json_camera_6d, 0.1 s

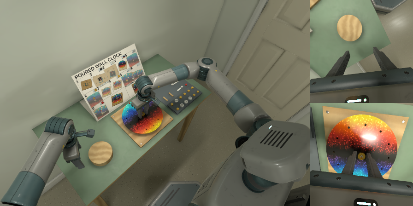R -70 64 1107, -8 58 81, -73 52 -44, 32. L -326 232 819, -8 58 81, 36 78 -52, 80. Base. Camera 980, 8 -58 -81
{"right": {"position": [-0.070, 0.064, 1.107], "rotation": [0.678, 0.628, -0.382, -0.731, 0.521, -0.441], "gripper": 0.032}, "left": {"position": [-0.326, 0.232, 0.819], "rotation": [0.931, -0.247, 0.268, 0.356, 0.777, -0.520], "gripper": 0.080}, "base": [0.000, 0.000, 0.000]}

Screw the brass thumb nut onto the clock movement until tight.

{"right": {"position": [-0.070, 0.063, 1.107], "rotation": [0.679, 0.627, -0.382, -0.730, 0.522, -0.441], "gripper": 0.013}, "left": {"position": [-0.326, 0.232, 0.820], "rotation": [0.931, -0.247, 0.268, 0.356, 0.777, -0.520], "gripper": 0.080}, "base": [0.000, 0.000, 0.000]}
